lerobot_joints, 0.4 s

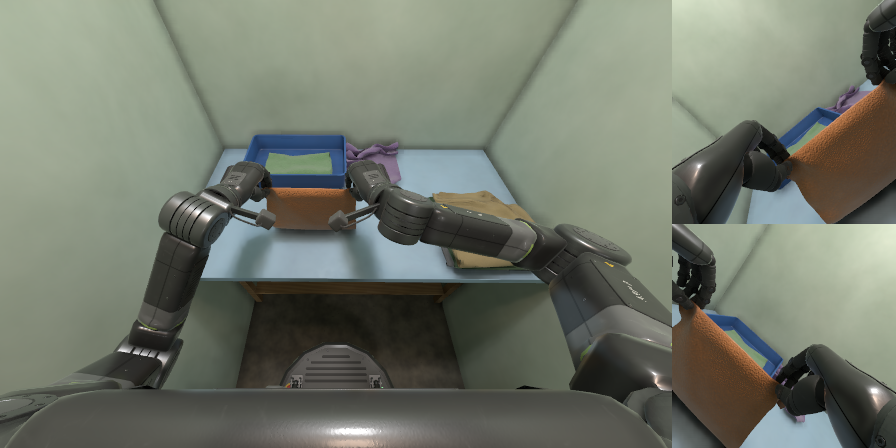R joints 60 36 -72 128 7 -78 69, 474 -42 200, 48 14 -87, 83 24 50, 0, tips 17 45 121, 21 61 127, 4 57 125, -13 51 122, -28 53 109. L joints 18 24 -15 134 12 -76 22, 474 171 199, 49 -8 -87, -86 16 -49, 0, tips 16 -45 122, 17 -61 126, 3 -58 126, -13 -51 122, -28 -53 109. Torso joints 311. Base. Head 0 52. Camera 80 0 593, 59 0 -80, 0 -100 0
{"right_j1.pos": 60.3, "right_j2.pos": 36.1, "right_j3.pos": -72.0, "right_j4.pos": 128.3, "right_j5.pos": 7.1, "right_j6.pos": -77.5, "right_j7.pos": 68.7, "right_grip.pos": 0, "right_thumb_x.pos": 16.9, "right_thumb_y.pos": 45.4, "right_thumb_z.pos": 121.4, "right_index_x.pos": 21.2, "right_index_y.pos": 61.5, "right_index_z.pos": 126.8, "right_middle_x.pos": 3.6, "right_middle_y.pos": 57.1, "right_middle_z.pos": 125.3, "right_ring_x.pos": -12.6, "right_ring_y.pos": 51.1, "right_ring_z.pos": 121.7, "right_little_x.pos": -27.6, "right_little_y.pos": 53.2, "right_little_z.pos": 109.5, "left_j1.pos": 17.8, "left_j2.pos": 24.5, "left_j3.pos": -15.1, "left_j4.pos": 134.2, "left_j5.pos": 11.7, "left_j6.pos": -75.8, "left_j7.pos": 21.7, "left_grip.pos": 0, "left_thumb_x.pos": 15.8, "left_thumb_y.pos": -45.1, "left_thumb_z.pos": 121.7, "left_index_x.pos": 17.5, "left_index_y.pos": -60.9, "left_index_z.pos": 126.1, "left_middle_x.pos": 3.2, "left_middle_y.pos": -58.2, "left_middle_z.pos": 125.9, "left_ring_x.pos": -12.8, "left_ring_y.pos": -51.1, "left_ring_z.pos": 121.5, "left_little_x.pos": -27.9, "left_little_y.pos": -53.2, "left_little_z.pos": 109.2, "t1.pos": 310.8, "forward.pos": 0.0, "left.pos": 0.0, "turn_left.pos": 0.0, "pan.pos": 0.0, "tilt.pos": 51.9}

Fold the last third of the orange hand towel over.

{"right_j1.pos": 55.0, "right_j2.pos": 36.4, "right_j3.pos": -74.7, "right_j4.pos": 131.5, "right_j5.pos": 4.1, "right_j6.pos": -80.5, "right_j7.pos": 70.0, "right_grip.pos": 0, "right_thumb_x.pos": 19.3, "right_thumb_y.pos": 68.8, "right_thumb_z.pos": 108.9, "right_index_x.pos": 19.8, "right_index_y.pos": 39.1, "right_index_z.pos": 117.9, "right_middle_x.pos": 4.4, "right_middle_y.pos": 47.5, "right_middle_z.pos": 120.6, "right_ring_x.pos": -12.6, "right_ring_y.pos": 51.6, "right_ring_z.pos": 121.7, "right_little_x.pos": -27.5, "right_little_y.pos": 53.8, "right_little_z.pos": 109.5, "left_j1.pos": 9.1, "left_j2.pos": 25.5, "left_j3.pos": -15.4, "left_j4.pos": 137.5, "left_j5.pos": 9.1, "left_j6.pos": -74.9, "left_j7.pos": 22.7, "left_grip.pos": 0, "left_thumb_x.pos": 19.3, "left_thumb_y.pos": -68.9, "left_thumb_z.pos": 109.3, "left_index_x.pos": 19.4, "left_index_y.pos": -38.9, "left_index_z.pos": 117.3, "left_middle_x.pos": 4.4, "left_middle_y.pos": -47.3, "left_middle_z.pos": 120.8, "left_ring_x.pos": -12.8, "left_ring_y.pos": -51.5, "left_ring_z.pos": 121.6, "left_little_x.pos": -27.9, "left_little_y.pos": -53.1, "left_little_z.pos": 109.2, "t1.pos": 310.8, "forward.pos": 0.0, "left.pos": 0.0, "turn_left.pos": 0.0, "pan.pos": 0.0, "tilt.pos": 51.9}
